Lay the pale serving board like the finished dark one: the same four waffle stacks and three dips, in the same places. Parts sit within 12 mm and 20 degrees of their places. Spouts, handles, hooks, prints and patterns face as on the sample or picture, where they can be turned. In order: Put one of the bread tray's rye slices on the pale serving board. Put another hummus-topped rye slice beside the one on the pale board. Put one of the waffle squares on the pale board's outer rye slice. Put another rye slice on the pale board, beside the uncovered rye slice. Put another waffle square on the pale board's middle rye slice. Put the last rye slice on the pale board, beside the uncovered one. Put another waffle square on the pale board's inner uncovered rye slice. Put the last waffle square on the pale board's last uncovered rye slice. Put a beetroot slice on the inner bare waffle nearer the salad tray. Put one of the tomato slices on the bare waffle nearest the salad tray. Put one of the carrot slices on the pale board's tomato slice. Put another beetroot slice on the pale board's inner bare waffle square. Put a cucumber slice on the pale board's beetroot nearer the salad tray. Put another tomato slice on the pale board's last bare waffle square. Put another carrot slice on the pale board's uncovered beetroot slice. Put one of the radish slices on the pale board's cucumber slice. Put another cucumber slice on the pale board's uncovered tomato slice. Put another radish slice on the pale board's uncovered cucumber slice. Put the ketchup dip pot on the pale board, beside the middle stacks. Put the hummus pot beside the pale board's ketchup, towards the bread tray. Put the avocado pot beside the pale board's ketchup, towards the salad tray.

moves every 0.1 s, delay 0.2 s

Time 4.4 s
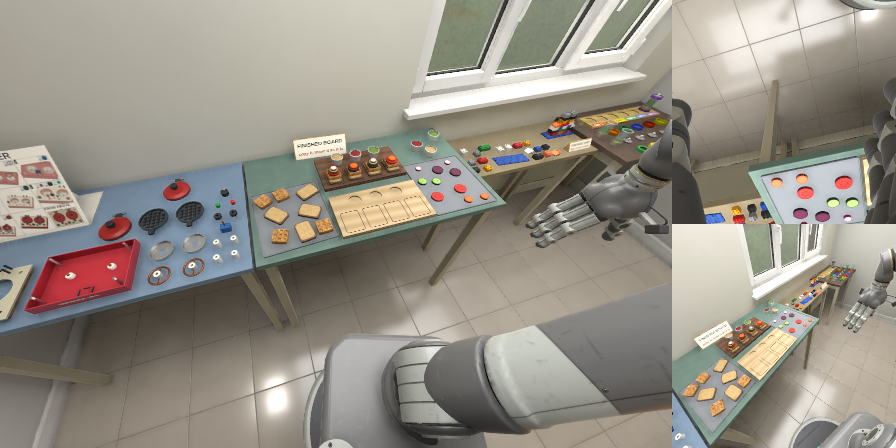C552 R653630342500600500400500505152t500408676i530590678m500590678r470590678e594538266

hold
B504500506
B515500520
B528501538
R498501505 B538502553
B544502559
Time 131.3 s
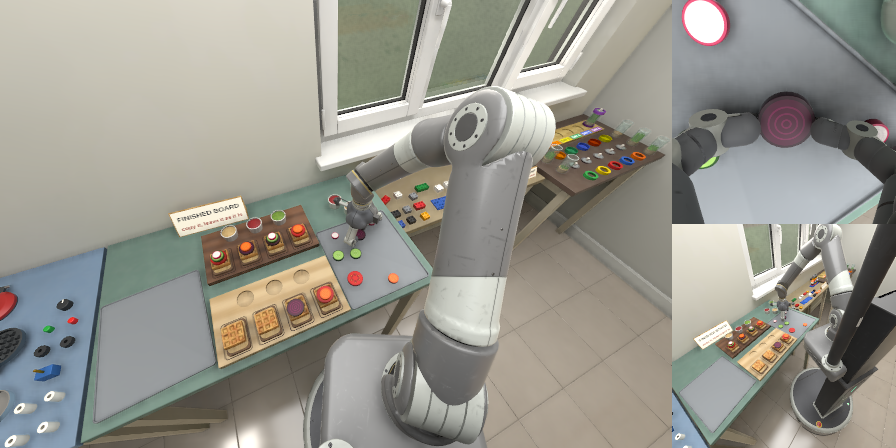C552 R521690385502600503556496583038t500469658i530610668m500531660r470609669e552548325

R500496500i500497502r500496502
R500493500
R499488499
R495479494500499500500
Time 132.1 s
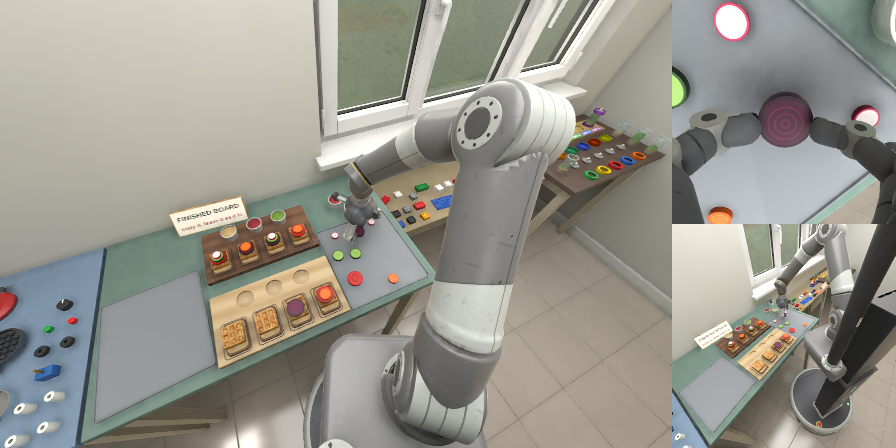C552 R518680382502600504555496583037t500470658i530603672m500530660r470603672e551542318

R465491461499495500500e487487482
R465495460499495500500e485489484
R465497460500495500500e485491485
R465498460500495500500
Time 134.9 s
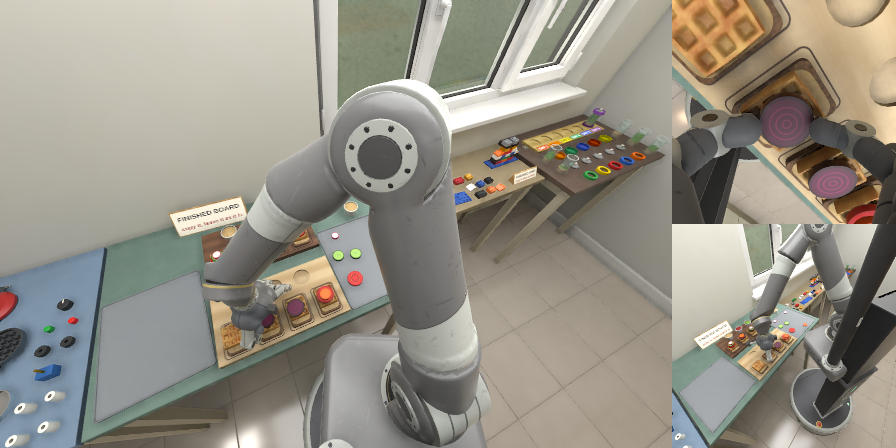C552 R448678305501600503525496597036t500471657i530605671m500530660r470605671e512534302

Rt500501500i500501499m500498499
R500499500i500499500m500499500r500499500
Rt500499500i500499501m500501500
R500499500t500498500i500499501m500503500
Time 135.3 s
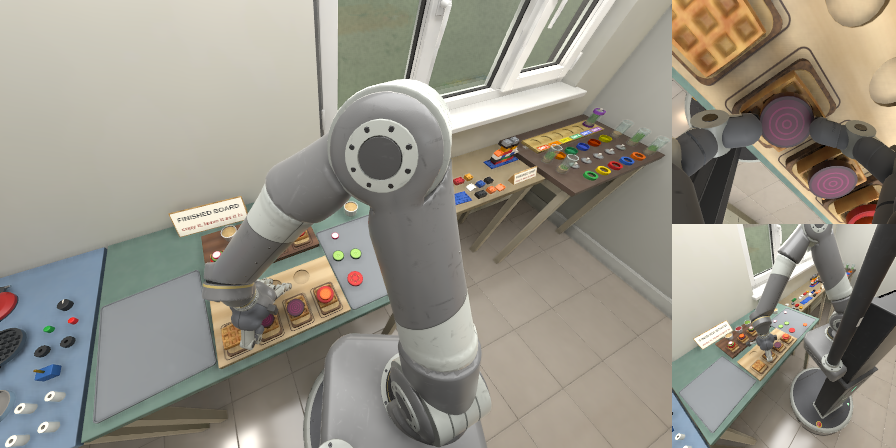C552 R448678305501600503525496597037t500471657i530608669m500530661r470608669e512534301

Rt500496500m500504500
Rt500494500i500505497m500504500r500506496
Rt500494501i500511492r500510494
Ri500514490r500511493
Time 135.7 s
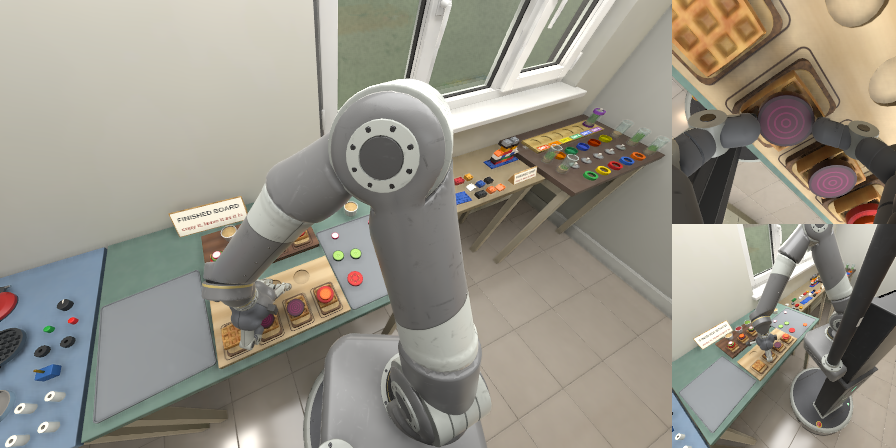C552 R448678305501600503525496597041t500469657i530607670m500533661r470607670e512534301

R501499500i500512491r500510492
R501495500i500508494r500508494
R502490501r500506495
R510488509500501500500i500502498r500504497
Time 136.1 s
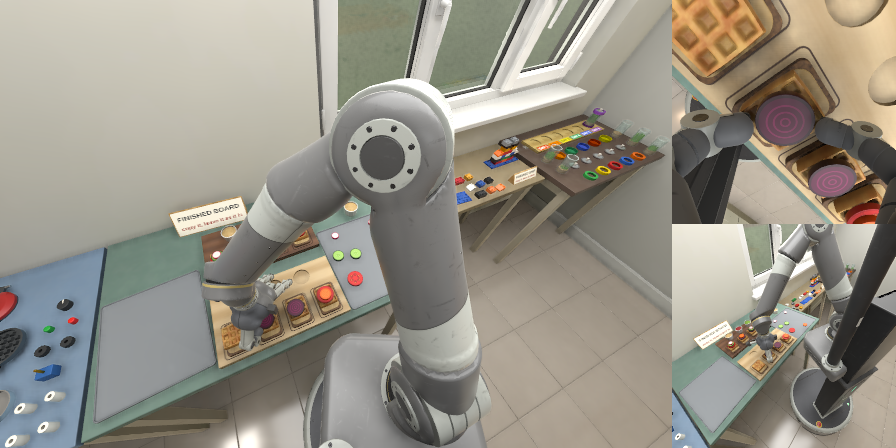C552 R448678304501600503525496597048t500464658i530622660m500535661r470619662e512534301

R520489518500503500500
R529494526500504500500r500501499
R535498532500505500500i500503497
R538500535500506500500
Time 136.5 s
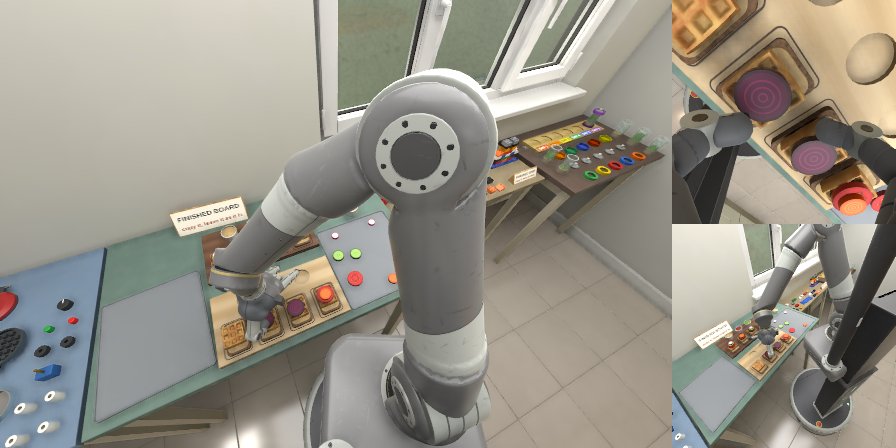C552 R456673312501600504528496596048t500463658i530622660m500535661r470624657e520530298

R538500535500506500500
R538500534500505500500
R538499535500505500500e521499502
R539499535500506499500e520500503
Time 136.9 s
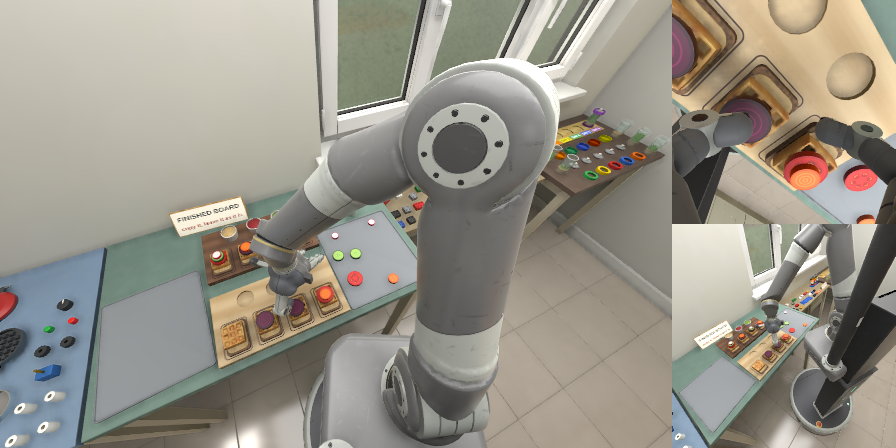C552 R471673325501600503536497593048t500463658i530622659m500535661r470625657e527528296

R539500535500506499500e517501503
R537500534500506500500e516502504
R537500534501506500500e516502506
R538502534501505499500e516504509
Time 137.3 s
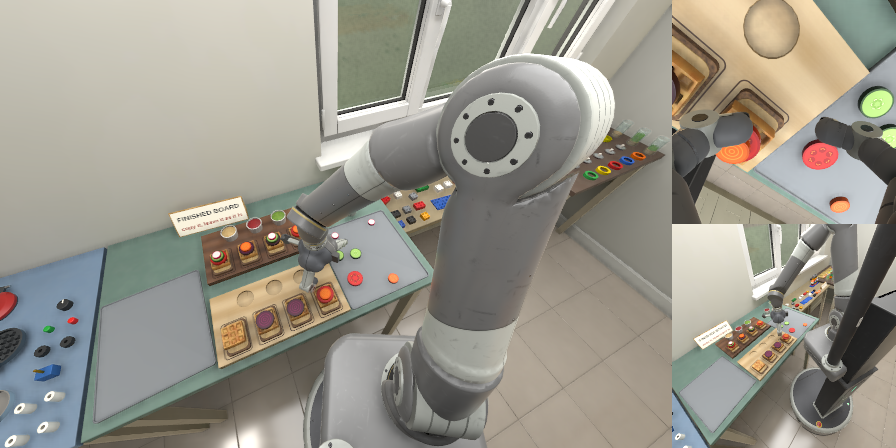C552 R488673340501600502543498590048t500463658i530622659m500535661r470625657e536528297

R538504534500505499500
R537508533500506500500
R535513532501506500500
R528519525501504499500
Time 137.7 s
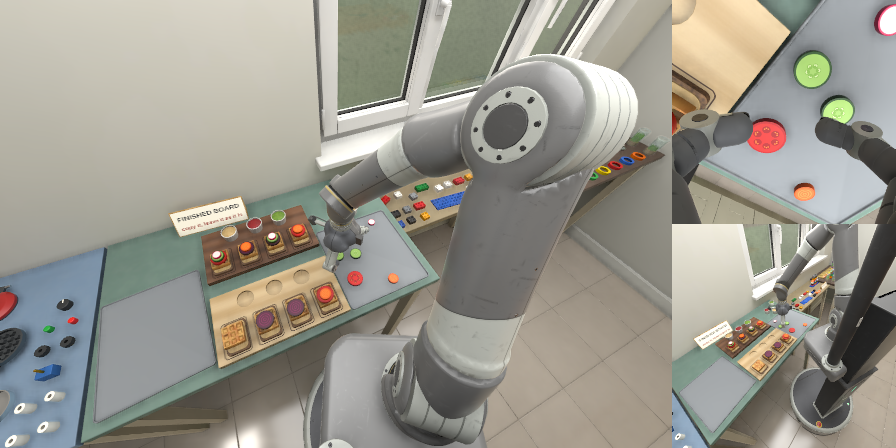C552 R505674355501600502551498586048t500463658i530622659m500535661r470625657e544530302

R520522518500502499500
R510518510
R503512503501501500500
R500506500
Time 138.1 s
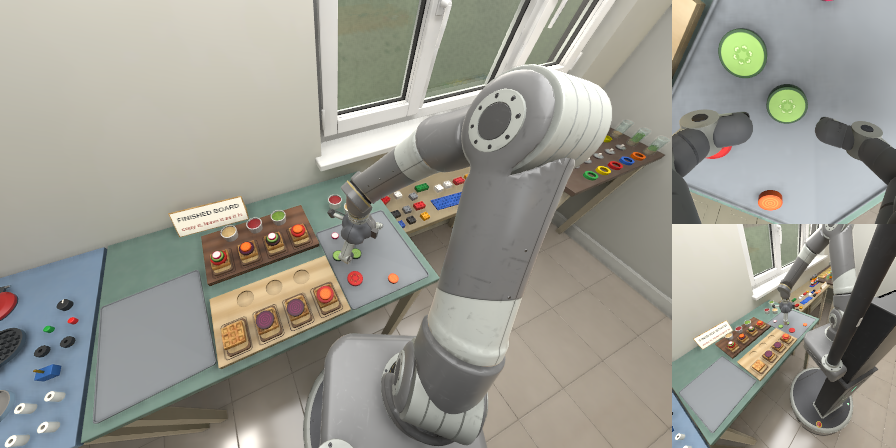C552 R516682365501600501555498583049t500463658i530622659m500535661r470625657e550536311

hold
hold
hold
R500506500t500501500i500502498m500498499
R500512500t500503499i500500499m500495498r500496504
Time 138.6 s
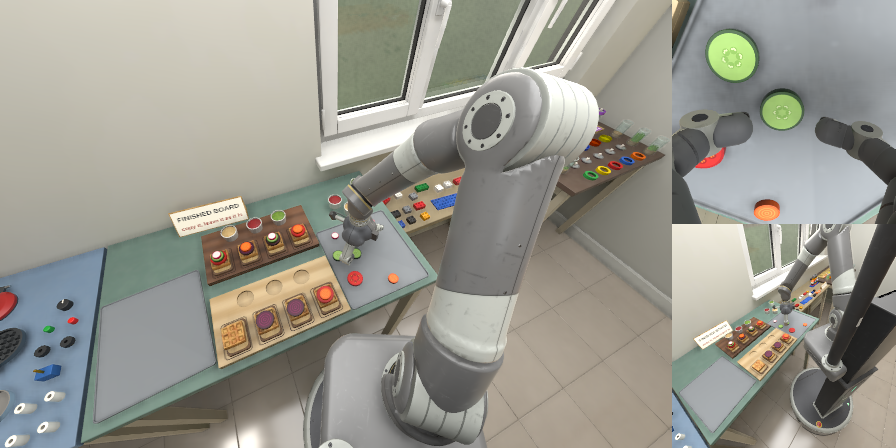C552 R517685365501600502556497583049t500463658i530622659m500535661r470625657e549538313

R500513500t500501500i500502498m500498500r500499500
R500509500t500502499i500502498m500496499r500497502
R500505500t500499500i500505495m500499500r500501499
Rt500501500i500503497m500496499r500502498
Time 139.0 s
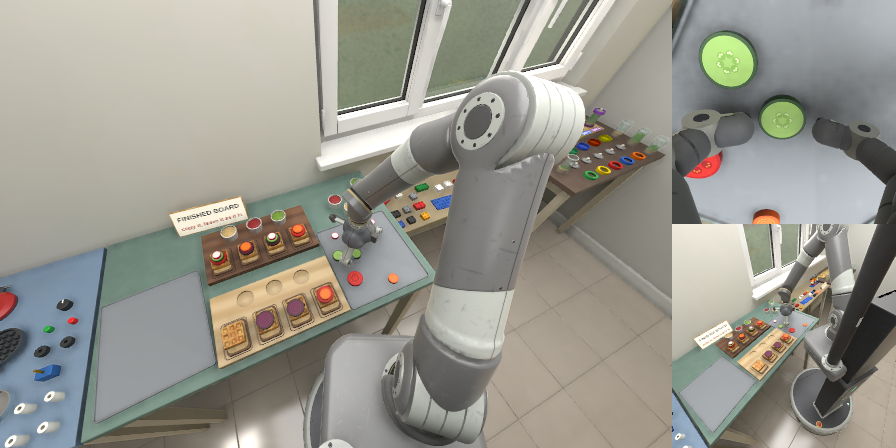C552 R517689365501600502556497583044t500465658i530619662m500532659r470624658e549539316

Rm500502501r500503497
Ri500503497r500505496
Rt500506500i500506495m500497501
Rt500506500m500495500
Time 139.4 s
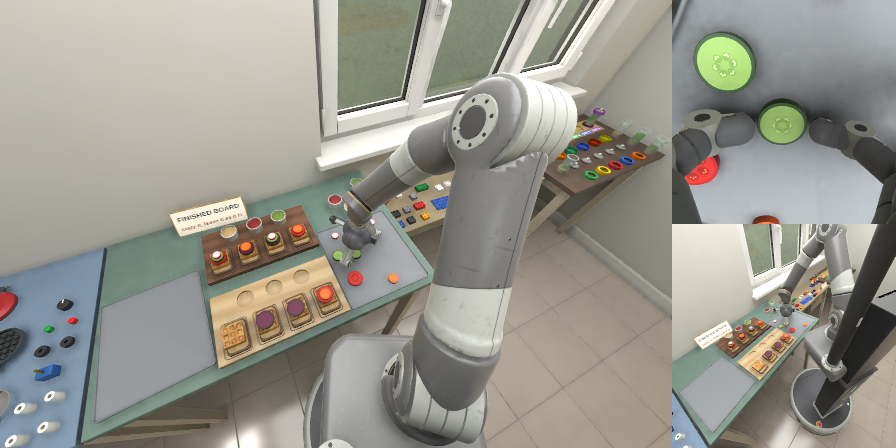C552 R517690365501600502556497583042t500465658i530618662m500531660r470619662e549540317

Rt500506500
Rt500504500m500495500
Rt500503500
Rt500499499m500498499
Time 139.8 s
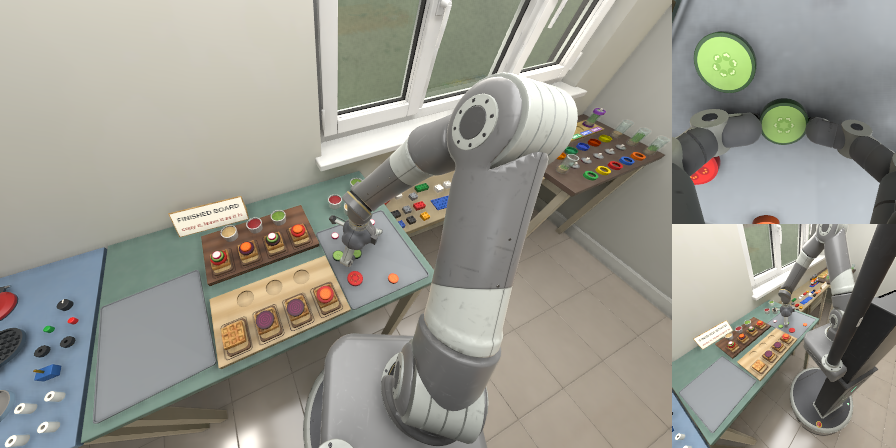C552 R517690365501600502556497583033t500471658i530624658m500527660r470623659e549540317

Rt500500498i500498501m500496497r500499500
Rt500502497i500494505m500493496r500496504
Rt500503498i500492507m500493497r500492506
Rt500505499i500492506m500493498r500492506
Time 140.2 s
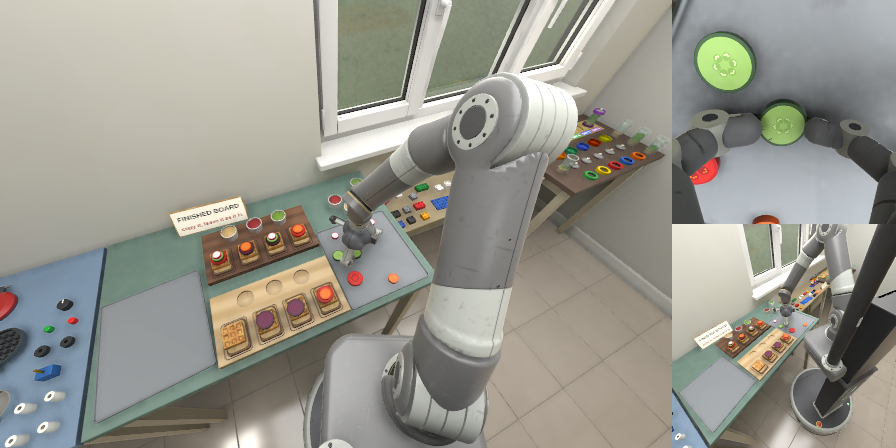C552 R517690365501600502556497583032t500470658i530623659m500526659r470621661e549540317

Rt500504500i500492506m500495499r500492506
Rt500502500i500492506m500498500r500492505
Ri500492505r500495503
Rt500501500i500495503r500499500
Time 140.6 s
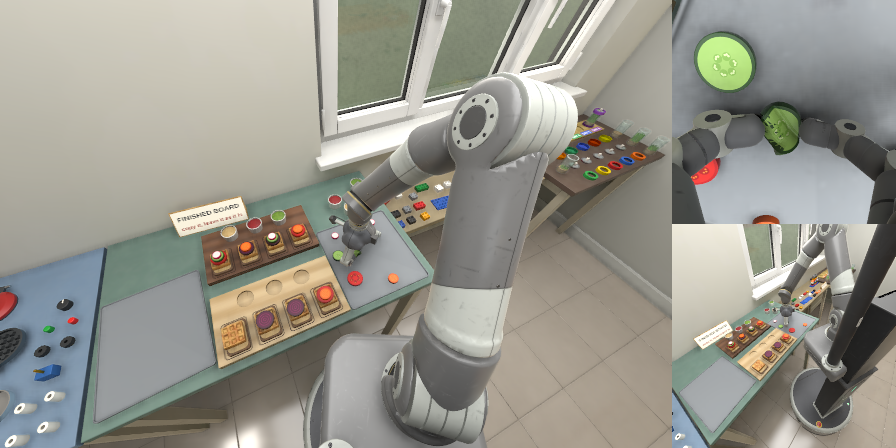C552 R517690365501600502556497583026t500473657i530613666m500522659r470612667e549540317

R500499499t500502500i500499501m500497500r500497502
R500497499t500503500i500496502r500495503
R500493500i500497502
R499488499t500502500i500501499r500498501
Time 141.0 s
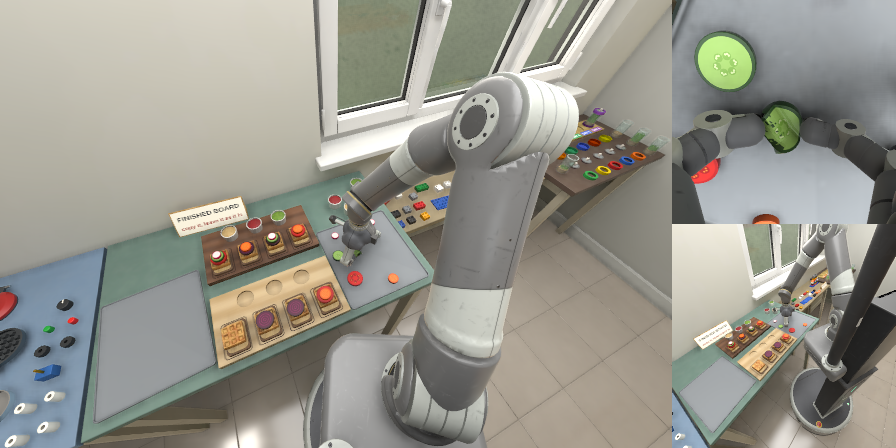C552 R517690365502600503556497583026t500473657i530610669m500522660r470609669e548540317

R496478495500499500500t500499501i500519486m500503501r500516489
R491471490500498500500t500499501r500516489
R488475486500497500500i500512490r500515489
R492489491i500505496r500508493
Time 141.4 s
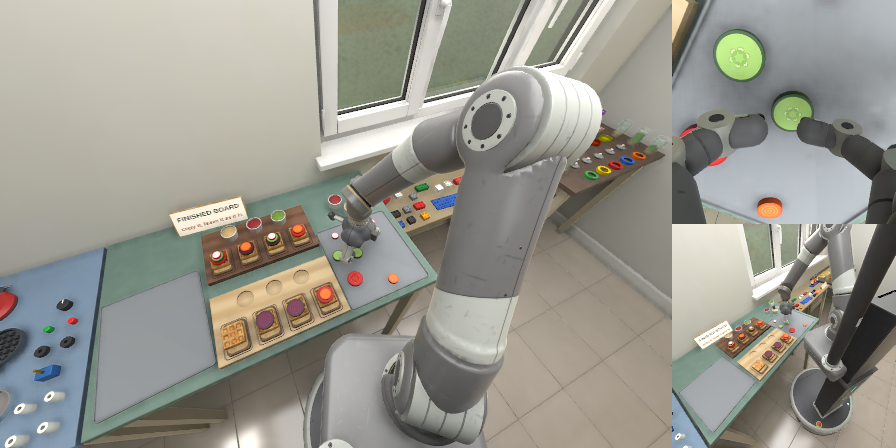C552 R515682363501600503555497583023t500475657i530616664m500521660r470613667e549537312

hold
hold
R500500500
hold
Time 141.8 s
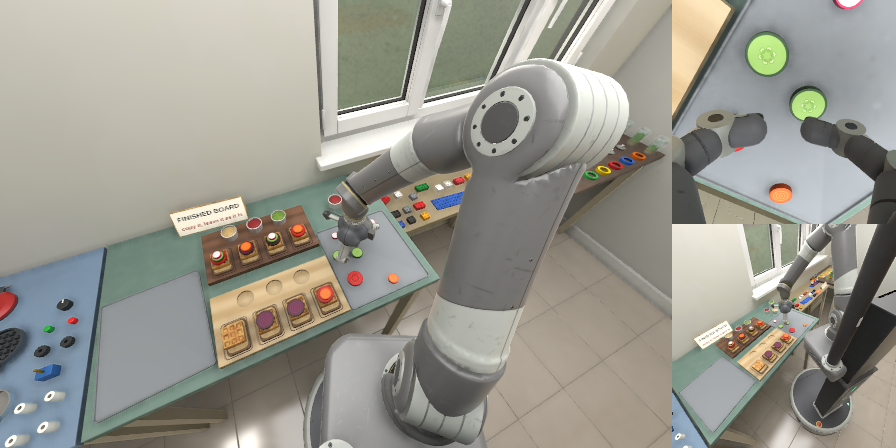C552 R513678360501600503553497585026t500474658i530625657m500523660r470624657e547533306

R501500500500499500500t500495500m500505500
R502500501500496500500t500491501m500509500
R503500502500492500500
R504500505500487500500t500494500
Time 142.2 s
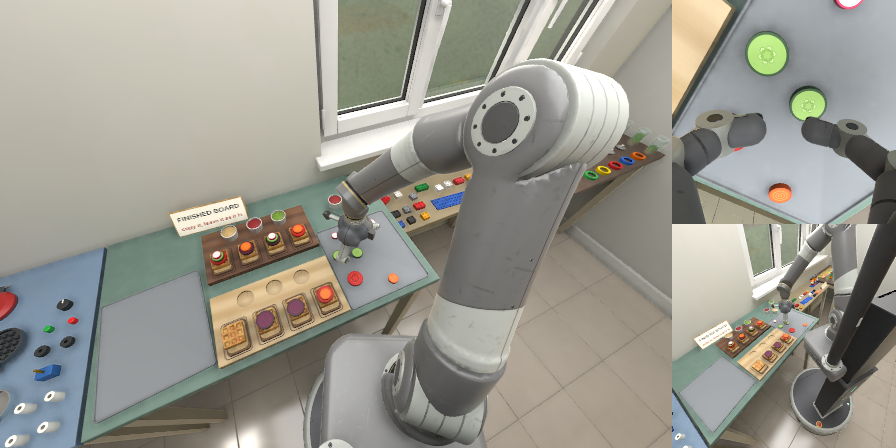C552 R513678361501600503552497585029t500473658i530625657m500525660r470625657e547533306

R506501507500480500500
R508503508500474500500
R508506508500472500500
R507511508500475500500
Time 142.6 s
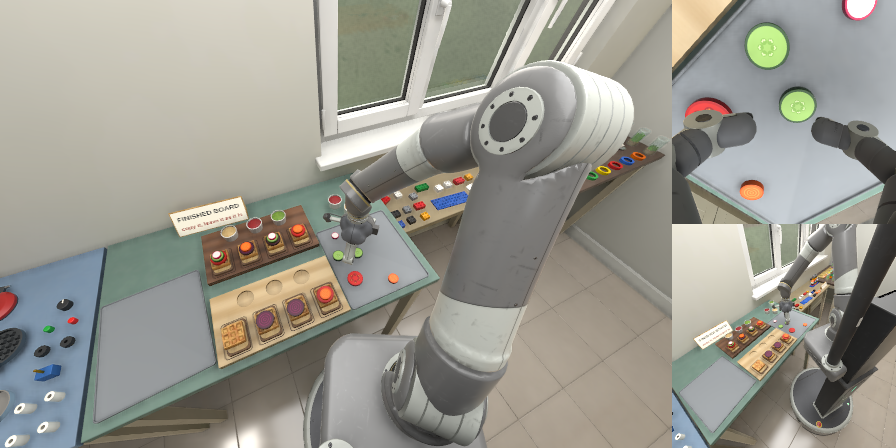C552 R515678363501600503529497596043t500466658i530625657m500532660r470625657e550534307

R506514506500481500500
R504513503500490500500
R501510501500496500500
hold
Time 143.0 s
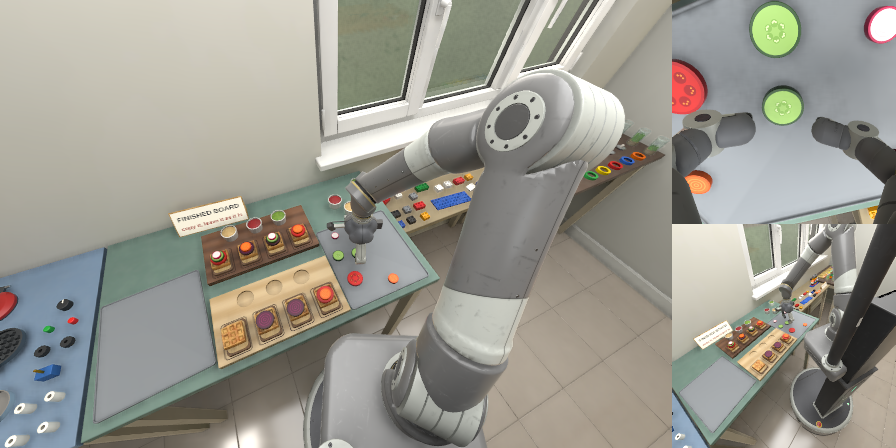C552 R518684366500600503495497600044t500466658i530625657m500532660r470625657e556539313

R500501500
hold
hold
R500506500
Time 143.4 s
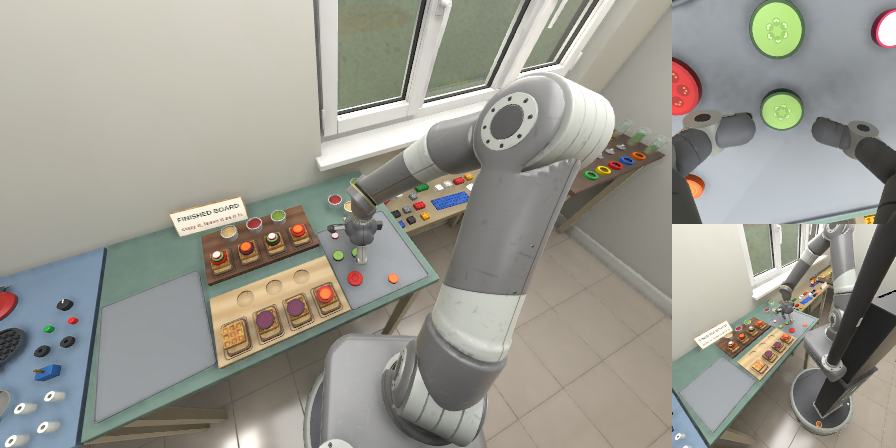C552 R518685366500600503494497600044t500466658i530625657m500532660r470625657e556539314

R500512500
R500513500
R500509500e501505507
R500505499e502503504
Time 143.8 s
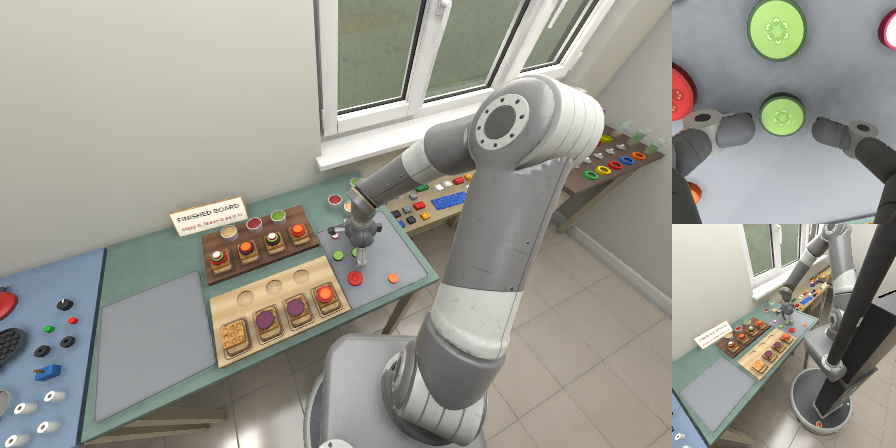C552 R518688366500600503494497600044t500466658i530625657m500532660r470625657e555541316

Re500501501
hold
hold
Rt500507500m500495500
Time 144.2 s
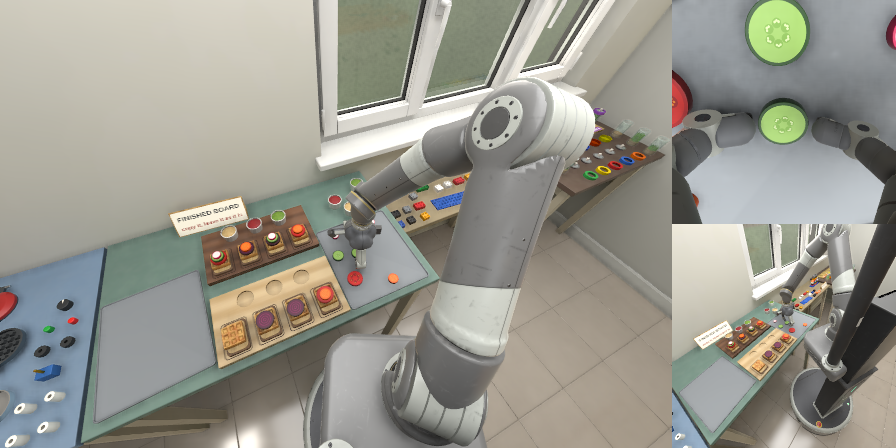C552 R518690366500600503494497600044t500466658i530625657m500532660r470625657e556542318

hold
Rm500495500
Rt500504500m500495500
Rm500496500
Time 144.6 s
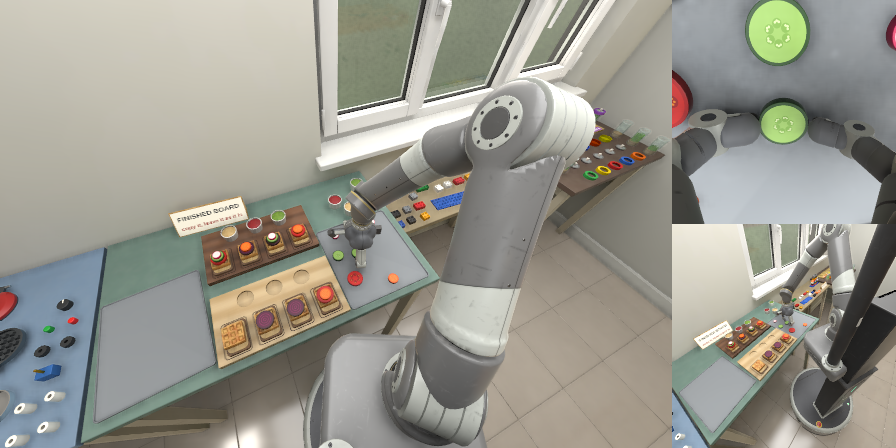C552 R518690366500600503494497600034t500471658i530625657m500528660r470625657e555542318

Rt500498500m500498499
Rt500500498i500497503m500495497r500496504
Rt500501498i500493506m500494497r500493506
Ri500493506m500496498r500493506
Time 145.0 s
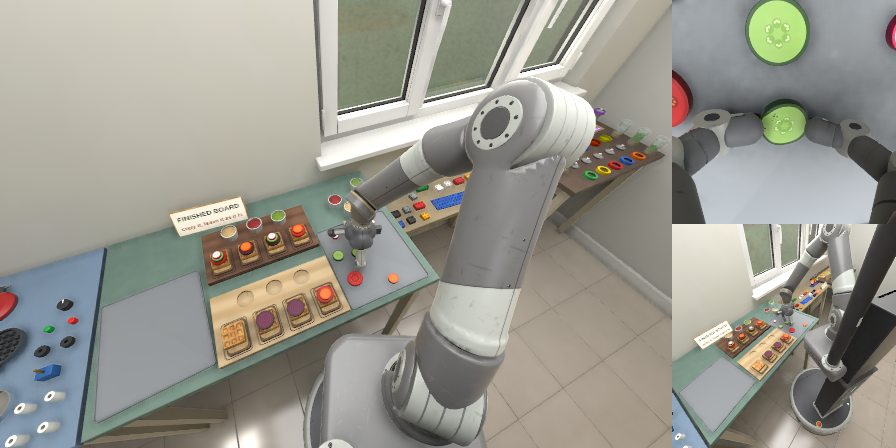C552 R518690366500600503494497600032t500471658i530625657m500526660r470625657e555542318

Rt500504499i500493506m500496499r500492506
Rt500505499i500492506m500496499r500492506
Rt500505499i500492506m500495499r500492506
Rt500505499m500495499r500492505
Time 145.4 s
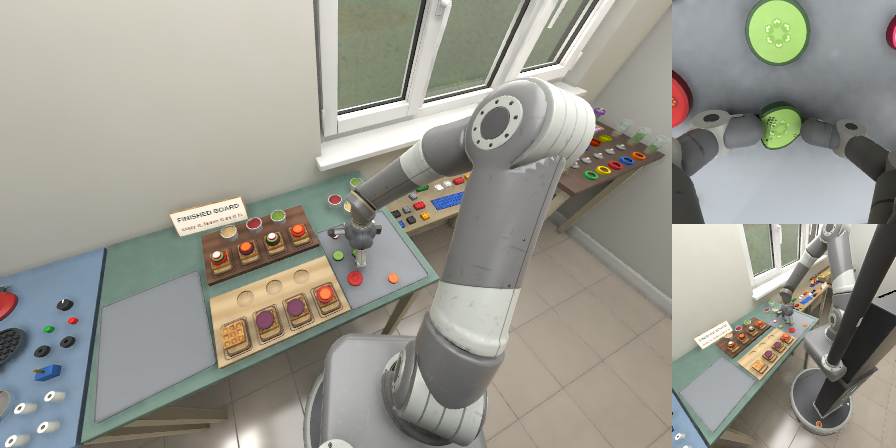C552 R518690366500600503494497600027t500472657i530617663m500523659r470616664e555542318

R500499500i500494504m500495499r500492505
R500498500t500502500i500495503m500497500r500492505
R500495500m500498500r500492505
R500491499i500499501r500496502
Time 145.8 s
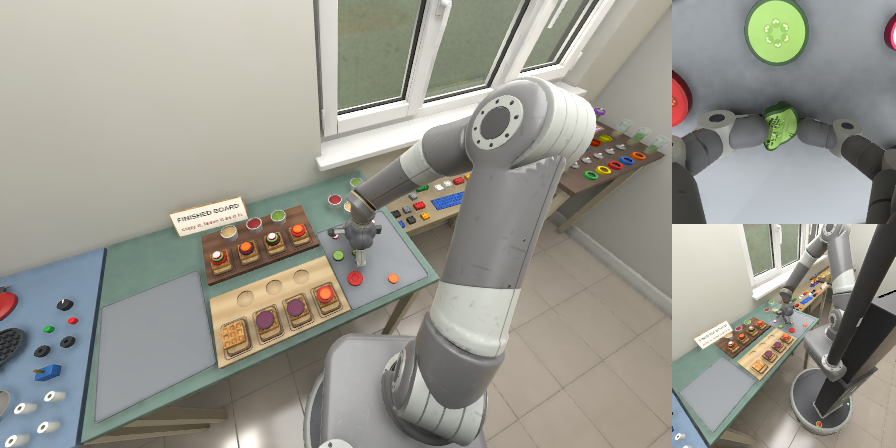C552 R518690366500600503494497600020t500476657i530609670m500520659r470607670e555542317

R498483497500499500500t500501500i500501499m500499500r500501499
R493473493500498500500i500504497r500506496
R486469484500496500500t500498501i500511491m500505501r500518488
R477472475500494500500i500515489r500518488
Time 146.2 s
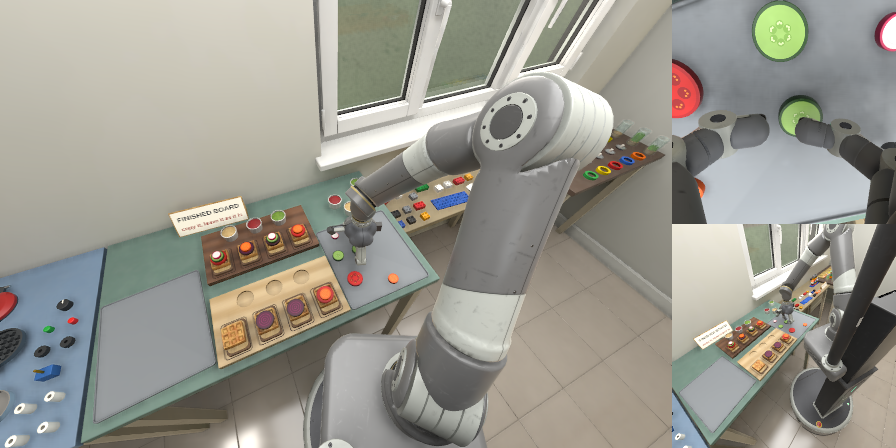C552 R517684365500600503494497600019t500476657i530608670m500519659r470604672e555539314

R483485481499495500500r500515489
R493496493499498500500r500507494
Ri500505496
Ri500505495
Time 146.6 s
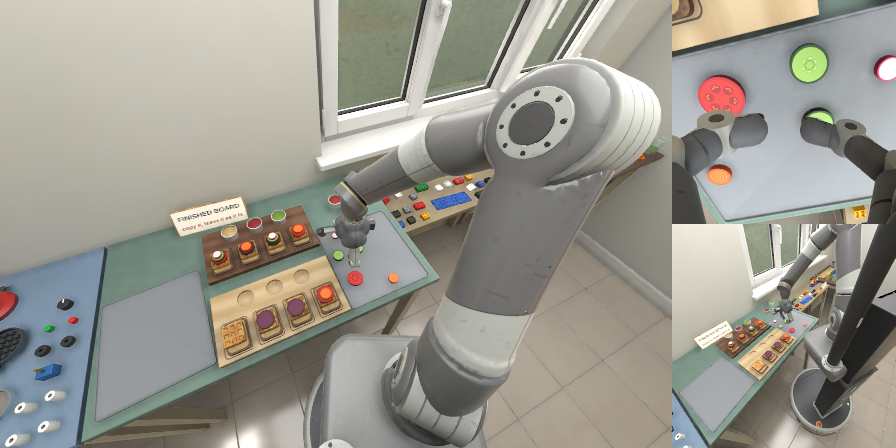C552 R510674358500600503487497599025t500475658i530619662m500523660r470622659e552532304

hold
R501500501t500494500i500504496m500506500
R504500506500499500500t500491500i500503497m500509500
R507501512500497500500i500503497
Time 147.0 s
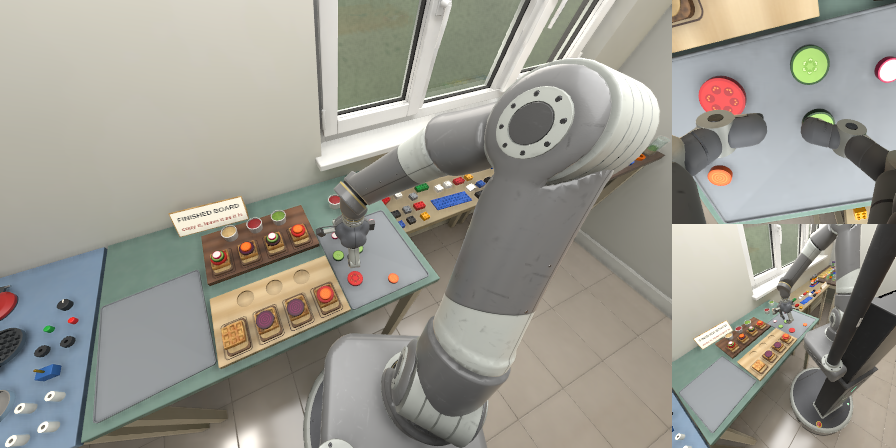C552 R510675357500600503487497599026t500474658i530620661m500524660r470624657e552532304

R512504521500495500500
R516508526500495500500i500503497
R515517524500495500500i500503497
R511522518500496500500i500503497
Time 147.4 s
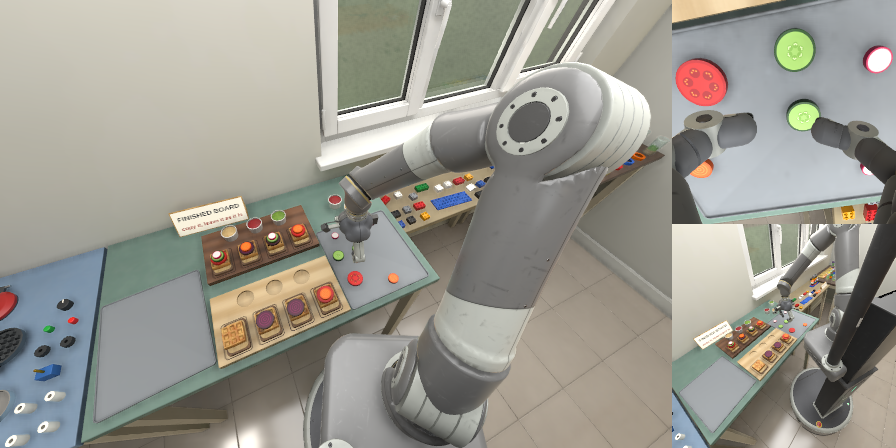C552 R515677365499600502481498598043t500466658i530619662m500532660r470624657e556536309

R505520510i500503497
R502513503i500503497
R500505500
Ri500505496
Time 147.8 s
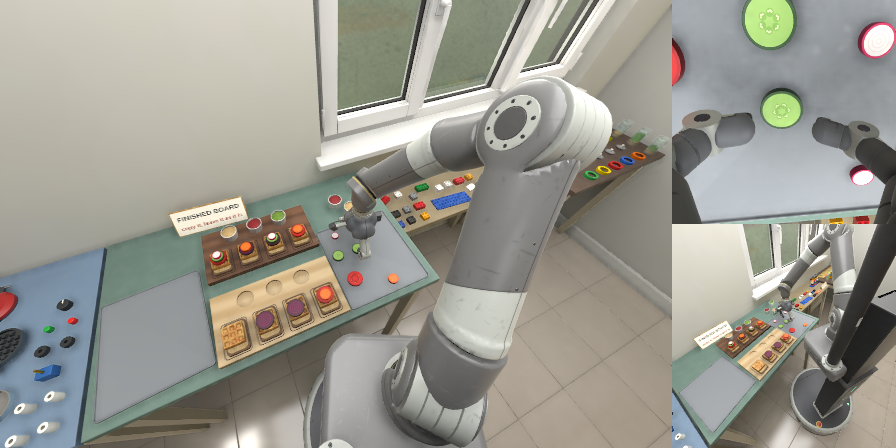C552 R518684370499600502477498597044t500465658i530617664m500532660r470624657e558541316

Ri500506495
hold
Ri500505496
R500497500500504500500i500505496
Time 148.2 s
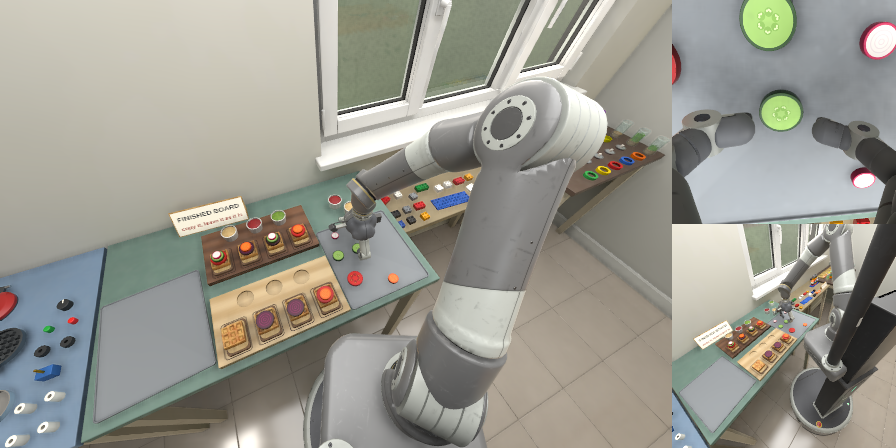C552 R518685371499600502477498597044t500465658i530619662m500532660r470624657e558542317

R500495500500509500500
R500495499500516500500i500503497
R500497499500523500500
R500498500500529500500i500503497e491496497
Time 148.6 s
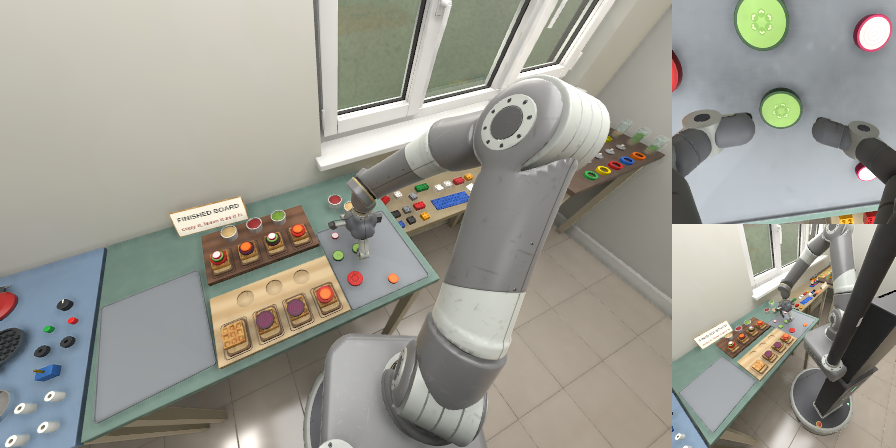C552 R518683371499600502487497599044t500465658i530622659m500532660r470624657e557541316

R501499500500533500500i500504496
R501500500500535500500
R500500500500536500500
R500500500500536499500i500503497
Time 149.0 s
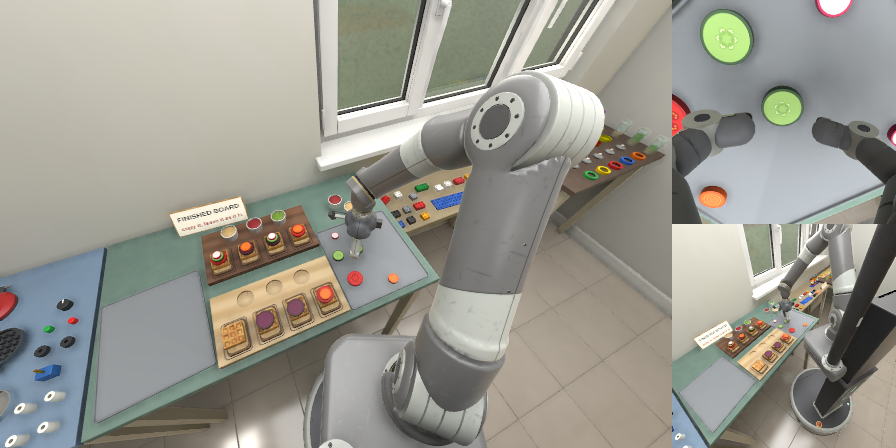C552 R518683370501600502539498592044t500465658i530622660m500532660r470624657e551538314

R500500500500535499500e489498499
R500500500501535500500
R501500500501535500500
R501500499500535500500i500503497
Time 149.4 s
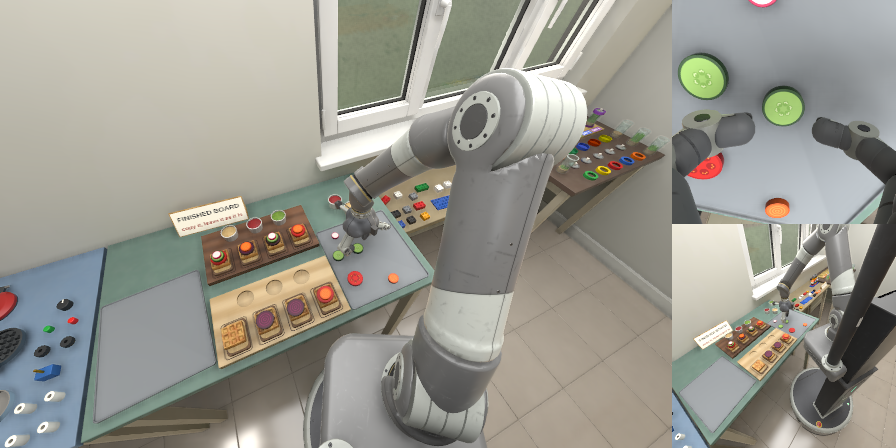C552 R519683370502600502577497563044t500465658i530621660m500532660r470624657e547538314

R500500500500533500500
R500502500500529500500
R501503500500523500500i500503497
R501504500500515500500
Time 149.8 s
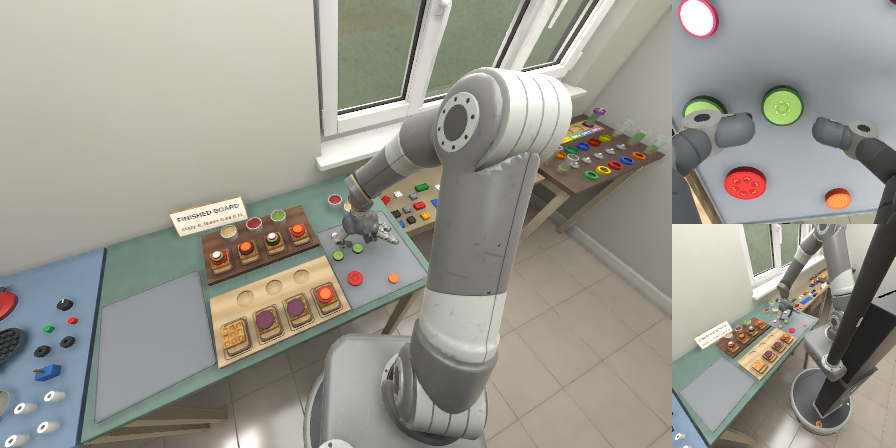C552 R519683370503600501599497516044t500465658i530620661m500532660r470624657e542537313

R500504500500508500500i500503497
R500503500500504500500i500503497
R500501500i500506494
hold
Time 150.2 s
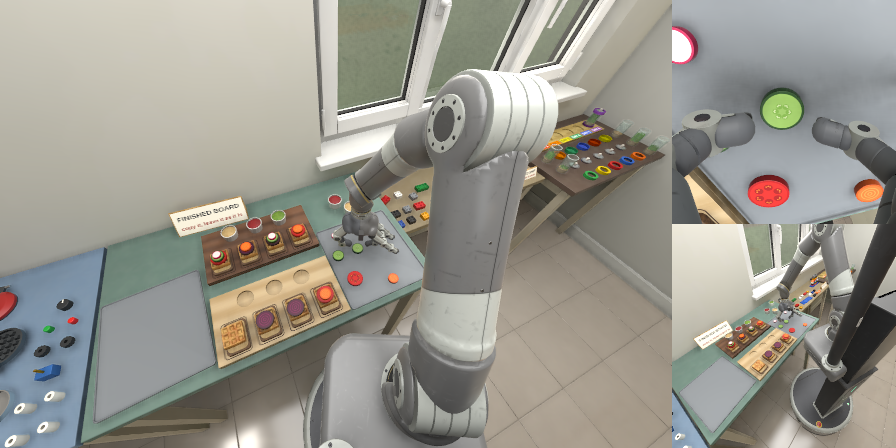C552 R519685370503600500600497495044t500465658i530618663m500532660r470624657e540537314

hold
R500506499e502503505
R500512499e501506509
R500514500e499507510
R500511500e499506507
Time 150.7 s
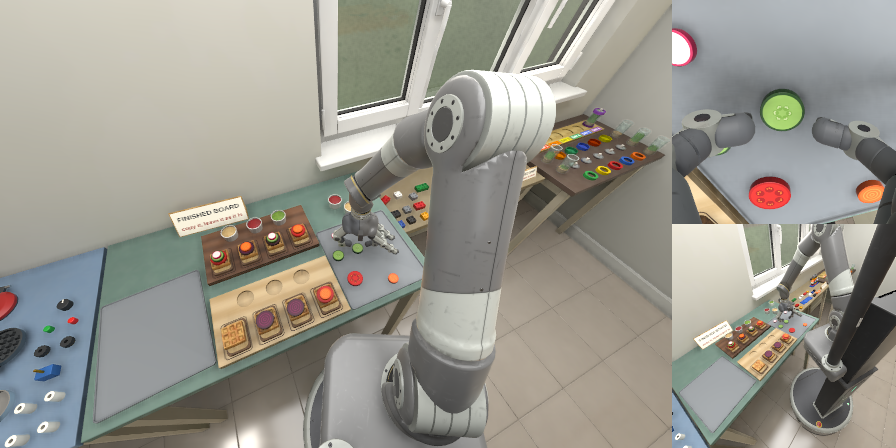C552 R519686370503600500600497495044t500465658i530619662m500532660r470624657e540538315

R500505500e499503504
Re500501501
R500500500
hold
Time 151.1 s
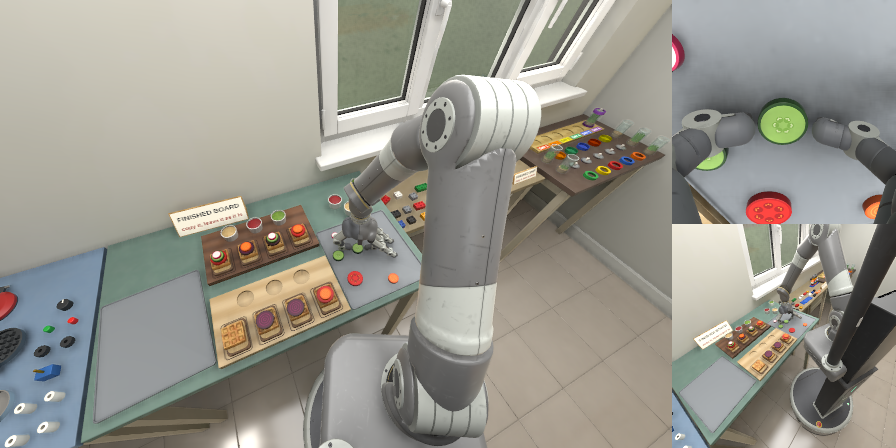C552 R519690370503600500600497495044t500465658i530619662m500532660r470624657e540540318

Rt500506500m500496500
Rm500495500
Rt500506500
Rt500504500m500495500
Rt500503500m500495500
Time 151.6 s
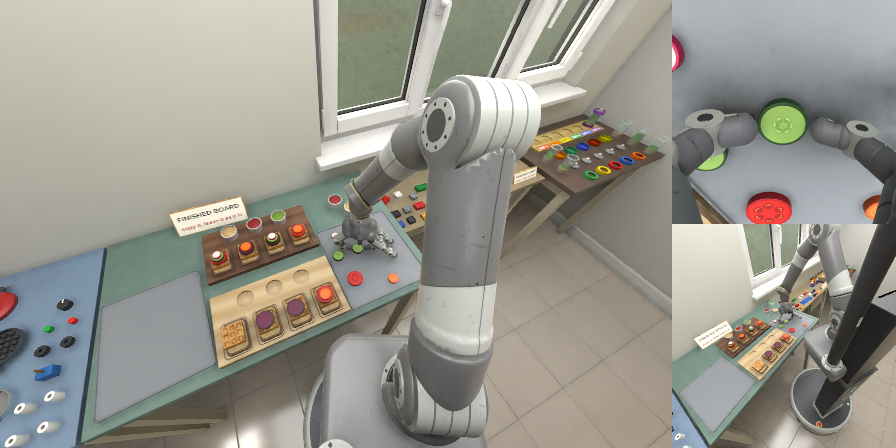C552 R519690370503600500600497495038t500469658i530619662m500530660r470624657e540540318

Rt500498500m500499500
Rt500500499i500505496m500497498r500499501
Rt500502498i500501499m500494497r500495504
Rt500502498i500498501m500496498r500493506
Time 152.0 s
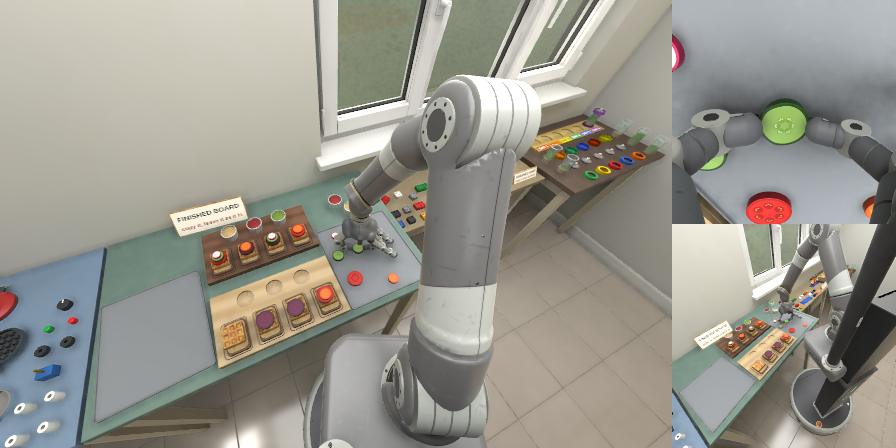C552 R519690370503600500600497495033t500471658i530619662m500527660r470624657e540540318

Rt500504499i500496503m500495499r500493506
Rt500504499i500496503m500494498r500492506
Rt500504499i500498501m500494498r500492506
Ri500499501m500497499r500495504
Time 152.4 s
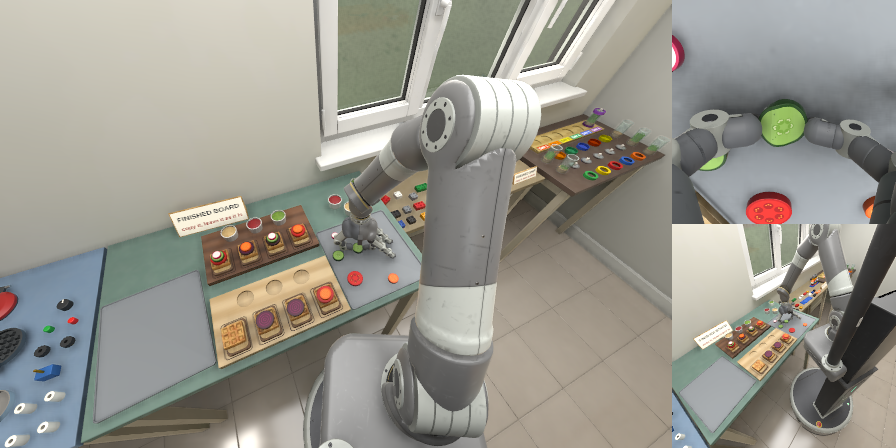C552 R519690370503600500600497495030t500471657i530613666m500525659r470618663e540540318

Ri500501499m500498500r500496503
R499500500t500502500i500503498r500499501
R500499500t500502500m500498500r500502498
Rt500503500
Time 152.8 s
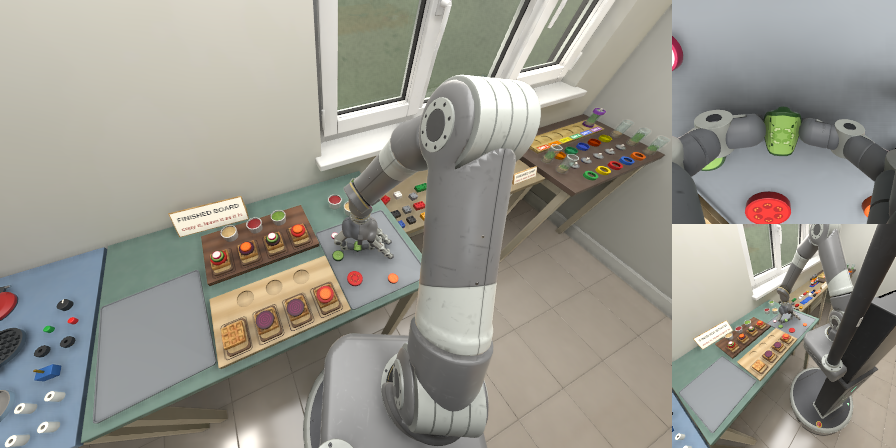C552 R519690370503600500600497495025t500474657i530612668m500522659r470612668e539540318

R500499500i500501499m500497500r500501499
R500498500m500498500
R500497500t500501500i500501499m500499500r500504497
R500497500i500501499m500499500r500506496
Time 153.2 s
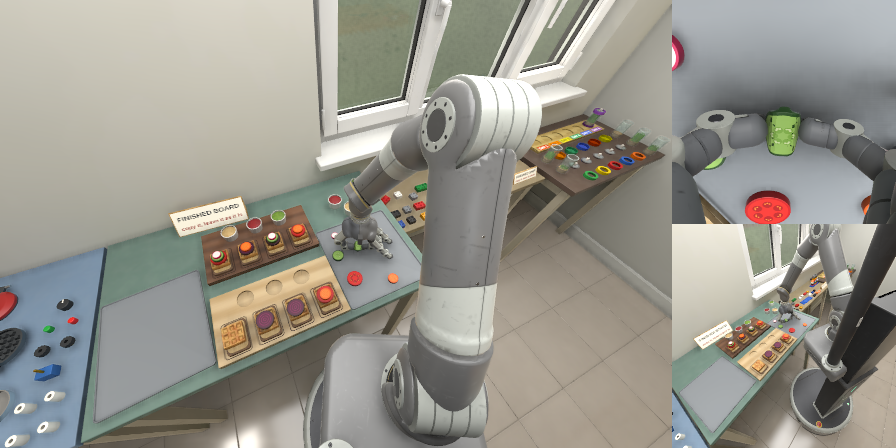C552 R519690370503600500600497495022t500475657i530614666m500521659r470610669e539540318

R500497500r500507494
R500497500i500501499r500508494
R500497500i500502498m500500501r500506495
R500497500i500504497r500502498
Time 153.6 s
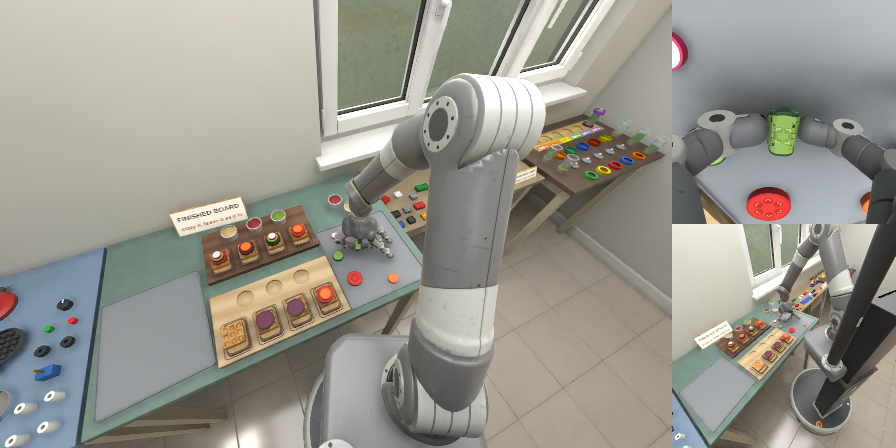C552 R519689370503600500600497495022t500476657i530614666m500521659r470613667e540540317

R500497500i500504497r500503498
R500498500i500504497
Ri500503497m500499499r500507494
hold
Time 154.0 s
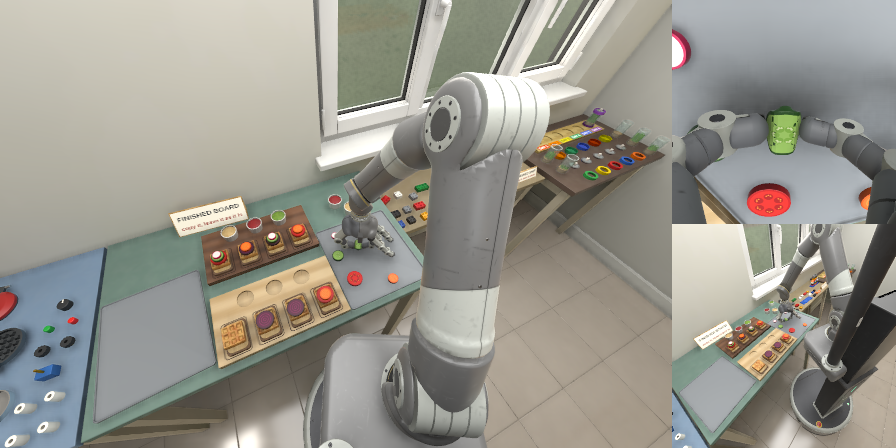C552 R519687370503600500600497495023t500476657i530617663m500522661r470615665e540539316

Ri500503498r500504496
R500499500
R500498500
R500496500t500500501i500500499
